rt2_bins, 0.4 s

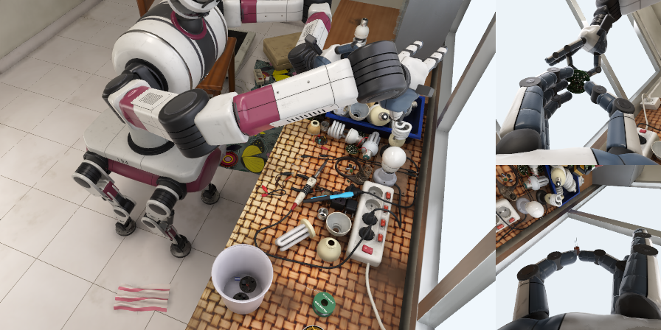R 835 -151 385, 34 74 -58, 5 61 79, 1, tips 0 -12 129, 23 86 142, 0 8 131, -23 84 143. L 726 -83 357, 67 -60 43, -35 -77 -54, 25, tips 0 18 144, 23 -16 145, 0 -24 147, -23 -16 145. Camera 750 -806 844, -24 60 -76, 93 37 0

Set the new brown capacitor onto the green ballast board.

0 127 167 144 136 109 138 254 128 128 128 128 128 128 128 128 128 128 128 128 134 144 128 89 162 155 235 128 128 128 128 128 128 128 128 128 128 128 128
